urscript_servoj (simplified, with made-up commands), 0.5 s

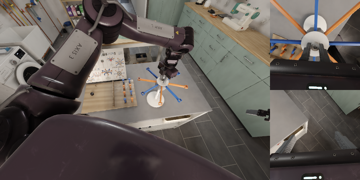R joints 27 119 -32 129 -51 -9 123, 431 -467 1224, 51 -23 -83, -12 -97 20, 110. L joints 110 1 -119 72 -68 28 123, 539 -9 1145, 0 1 -100, -63 -78 0, 23. Torso joints 913. Base. Head 22 57. Camera 120 22 1610, 50 20 -84, 37 -93 0
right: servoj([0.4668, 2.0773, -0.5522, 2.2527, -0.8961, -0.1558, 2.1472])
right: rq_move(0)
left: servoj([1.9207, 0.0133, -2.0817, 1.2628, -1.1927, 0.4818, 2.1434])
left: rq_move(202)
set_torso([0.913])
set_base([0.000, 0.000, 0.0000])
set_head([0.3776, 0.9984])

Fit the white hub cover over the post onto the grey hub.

left: servoj([1.9081, 0.0110, -2.0852, 1.2584, -1.1868, 0.4729, 2.1435])
left: rq_move(172)
set_base([0.000, 0.000, 0.0002])
set_head([0.3805, 0.9987])
